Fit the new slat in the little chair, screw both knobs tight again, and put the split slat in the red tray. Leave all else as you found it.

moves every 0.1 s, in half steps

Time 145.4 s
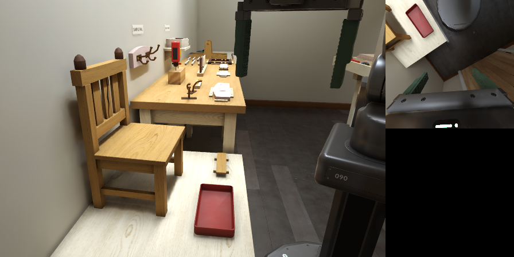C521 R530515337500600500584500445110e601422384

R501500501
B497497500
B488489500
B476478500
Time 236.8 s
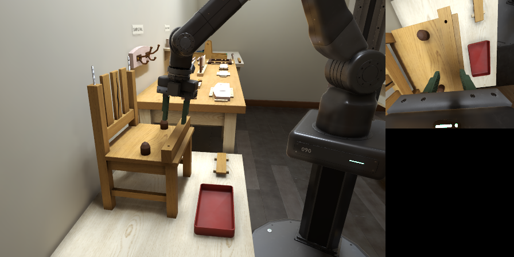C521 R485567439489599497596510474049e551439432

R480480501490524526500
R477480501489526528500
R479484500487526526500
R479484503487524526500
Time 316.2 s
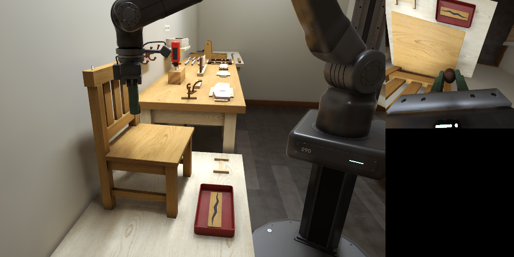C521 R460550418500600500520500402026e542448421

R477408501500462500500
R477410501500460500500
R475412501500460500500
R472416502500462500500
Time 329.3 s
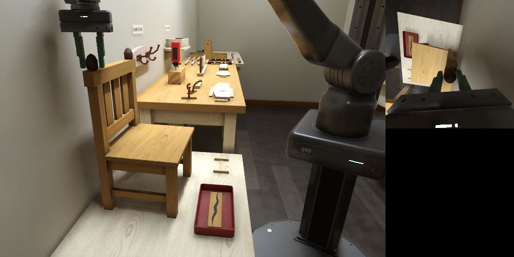C521 R436524419500600500404500474034e529462422

R503498500500386500500
R503498500500386500500
R503498503500386500500
R503498503500386500500
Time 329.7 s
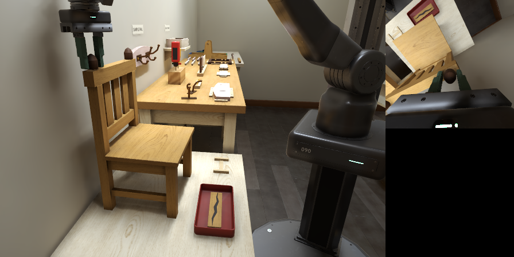C521 R436524419500600500446500416034e529462422

R503496500500386500500
R503496500500386500500
R503498500500386500500
R504500501500386500500
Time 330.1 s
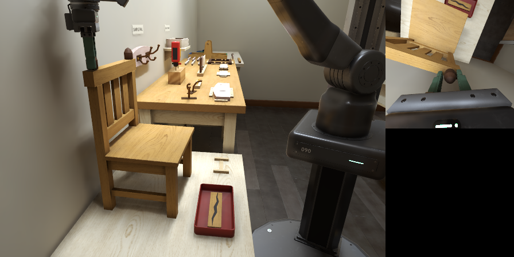C521 R436524419500600500536500407034e529462422

R504498501500386500500
R503496500500386500500
R503496500500386500500
R503500500500394500485
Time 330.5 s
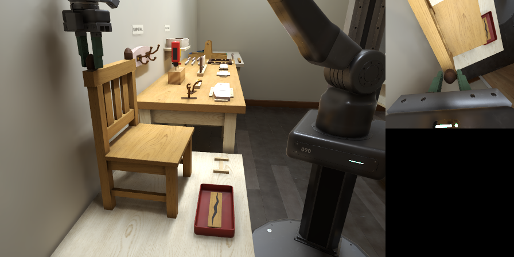C521 R436524419500600500593500464034e529462422

R504498501500434500500
R504498501500484500500
R503498500499542501500
R503498503500586500500
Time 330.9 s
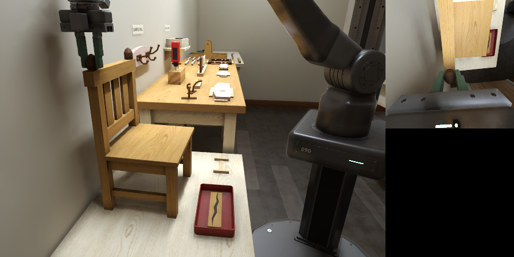C521 R436524419500600500598500480026e529462422

R503498503500608500500
R501498501500614500500
R501498501500616500490
R501498501500614500500
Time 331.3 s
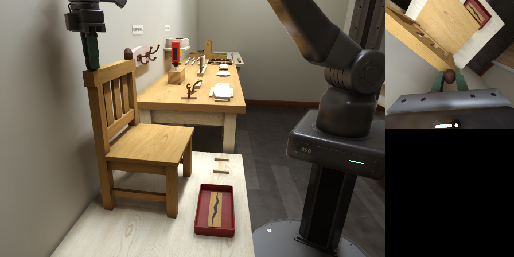C521 R436524419500600500553500415026e529463422

R503498503500614500500
R503498503500614500500
R503498503500614500500
R503498503500614500500
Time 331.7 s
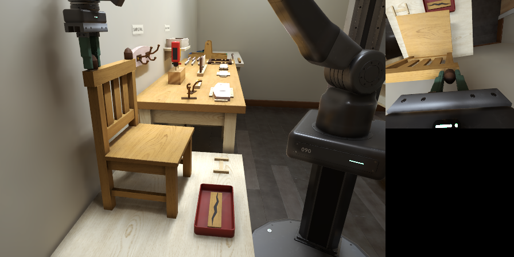C521 R436524419500600500473500404026e529462422

R503498503500616500500
R503498503500616500500
R503498503500614500500
R504498504500614500500
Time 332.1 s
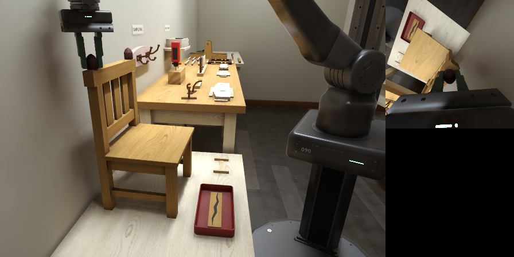C521 R436524418500600500410500456026e529462422

R504498504500614500500
R504498504501606499510
R504498504501568499507
R504498504500518500500
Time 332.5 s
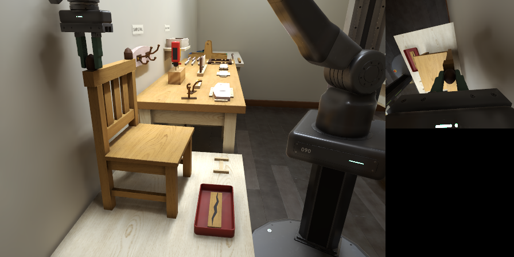C521 R436524418500600500403500524026e529462422

R504498504500458500500
R504498504500412500500
R503498500500390500500
R503498500500386500500
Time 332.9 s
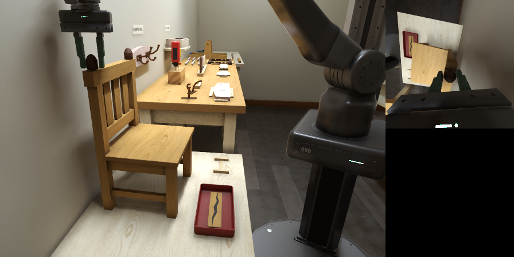C521 R436525419500600500403500474033e529462422

R503498500500386500500
R504498501500386500500
R504498501500386500500
R503498500500386500500
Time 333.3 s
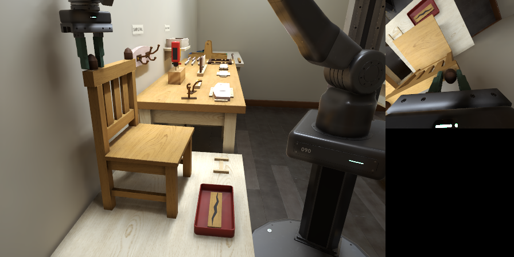C521 R436525419500600500455500411033e529462422

R503496500500386500500
R503498500500386500500
R504498501500386500500
R501498501500386500500
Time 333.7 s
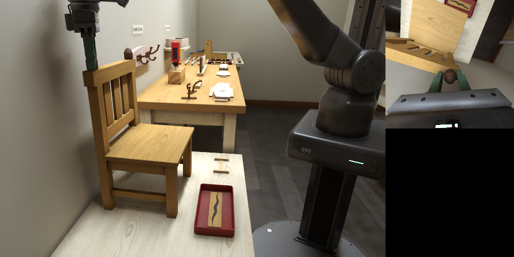C521 R436524419500600500526500403033e529462422

R501498501500386500500
R504498501500386500500
R504498501500386500500
R503498500499394501486
